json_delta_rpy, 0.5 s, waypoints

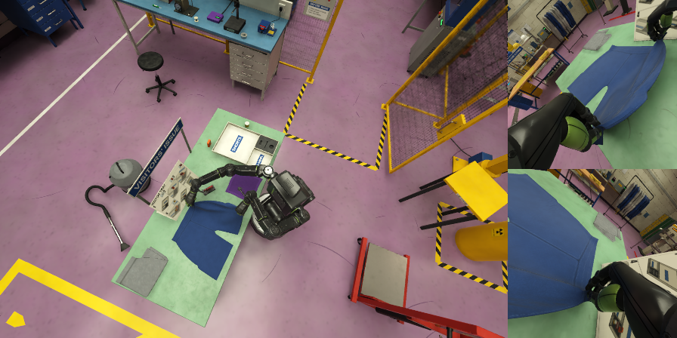R 677 -383 78, 4 1 -100, 91 42 4, 0, tips 15 50 122, 23 61 126, 4 63 123, -13 59 121, -27 60 110. L 399 -95 191, -1 1 -100, -97 -23 1, 0, tips 18 -35 124, 21 -49 125, 3 -45 125, -13 -47 122, -28 -49 109. Base. Camera 632 232 1893, -28 -30 -91, -83 56 7

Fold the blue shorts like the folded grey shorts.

{"right": {"position": {"x": 6.5, "y": 7.6, "z": 12.9}, "rotation": {"roll": 0.6, "pitch": -0.4, "yaw": -1.2}, "thumb": {"thumb_x": 4.6, "thumb_y": 27.6, "thumb_z": -17.8}, "index": {"index_x": -3.0, "index_y": -20.4, "index_z": -8.3}, "middle": {"middle_x": 0.2, "middle_y": -4.0, "middle_z": -1.5}, "ring": {"ring_x": 0.1, "ring_y": 0.6, "ring_z": 0.0}}, "left": {"position": {"x": 33.5, "y": 18.7, "z": 27.0}, "rotation": {"roll": 0.0, "pitch": -0.1, "yaw": 2.0}, "thumb": {"thumb_x": 2.7, "thumb_y": -33.8, "thumb_z": -16.4}, "index": {"index_x": -3.0, "index_y": 21.8, "index_z": -11.2}, "middle": {"middle_x": 2.7, "middle_y": 8.8, "middle_z": -5.3}, "ring": {"ring_x": 0.1, "ring_y": -0.4, "ring_z": 0.0}, "little": {"little_x": 0.1, "little_y": 0.0, "little_z": 0.0}}, "base": {"forward": -0.1, "left": -0.1, "turn_left": 0.0}}
